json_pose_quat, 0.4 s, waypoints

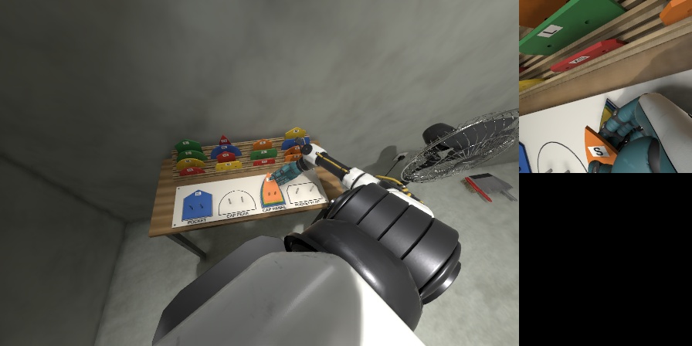R 368 -359 57, 15 97 -20, 47 -25 -85, 19, tips 16 30 125, 21 65 126, 5 63 125, -12 59 120, -28 64 109. Base. Head -37 55. Camera 49 -49 727, 46 -34 -82, -60 -80 0
{"arm": {"position": [0.368, -0.359, 0.057], "rotation": [0.595, -0.762, -0.144, -0.209], "gripper": 0.019, "thumb": [0.016, 0.030, 0.125], "index": [0.021, 0.065, 0.126], "middle": [0.005, 0.063, 0.125], "ring": [-0.012, 0.059, 0.120], "little": [-0.028, 0.064, 0.109]}, "base": [0.000, 0.000, 0.000], "head": [-0.645, 0.953]}

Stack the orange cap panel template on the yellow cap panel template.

{"arm": {"position": [0.371, -0.374, 0.057], "gripper": 0.018, "thumb": [0.015, 0.030, 0.124], "index": [0.021, 0.064, 0.126], "middle": [0.004, 0.064, 0.125], "ring": [-0.013, 0.066, 0.122], "little": [-0.027, 0.066, 0.110]}}
